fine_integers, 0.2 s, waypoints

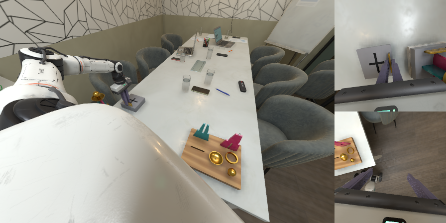R 465 -345 342, 0 0 -100, 0 -100 0, 128. L 304 684 65, 0 0 -100, -92 -40 1, 12. Base. Head 48 47. Camera 123 59 597, 46 51 -73, 75 -67 0
46470,-34493,34225,-31408,20,1,12800,30374,68450,6474,26197,-17235,-13,1162,0,0,0,8424,8172

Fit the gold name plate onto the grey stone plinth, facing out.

46487,-34456,34247,-31412,20,4,12800,30366,68456,6325,26182,-17221,18,1663,-1,5,4,8420,8172
